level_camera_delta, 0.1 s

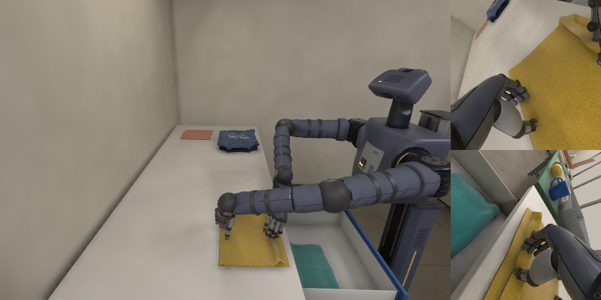R 187 663 791, -30 95 0, -3 0 -100, 35, tips 15 22 124, 21 72 126, 4 72 125, -12 72 122, -28 74 109. L 8 662 788, -11 99 0, -3 0 -100, 40, tips 15 -19 124, 21 -74 125, 4 -74 125, -12 -75 121, -28 -77 109. Base. Camera 1487, 0 38 93, 100 0 0

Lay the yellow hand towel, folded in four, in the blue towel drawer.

R500500500500500500501t500499500i499499499m500500500r500500500l500500500 L500501500500500500499t500500500i500500500m500500500r500500500l500500500 B500500500
